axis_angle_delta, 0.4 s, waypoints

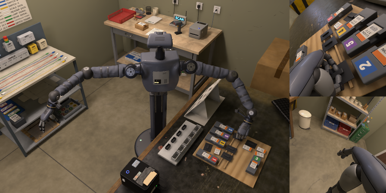R 427 -798 1116, 11 10 -99, 60 -80 -1, 96, tips 15 -12 123, 24 106 124, 6 106 125, -10 40 66, -21 39 59. L 438 563 866, -4 -4 -100, -78 63 1, 3, tips 18 -33 106, 18 -58 108, 6 -43 71, -10 -40 64, -21 -39 57. Base. Camera 1597 -163 2362, -75 2 -66, 6 100 -4

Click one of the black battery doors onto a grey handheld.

right position: 0.0 0.0 0.0; thumb: 0.0 0.0 0.0; index: 0.0 0.0 0.1; middle: 0.0 0.0 0.0; ring: 0.0 0.0 0.0; little: 0.0 0.0 -0.1
left position: 0.0 0.0 0.4; gripper: 0.0; thumb: 0.1 -0.8 -0.4; index: 0.2 1.0 -0.5; middle: 0.0 0.0 -0.5; ring: 0.0 0.0 -0.4; little: 0.0 0.0 -0.3
base: 0.0 0.0 0.0
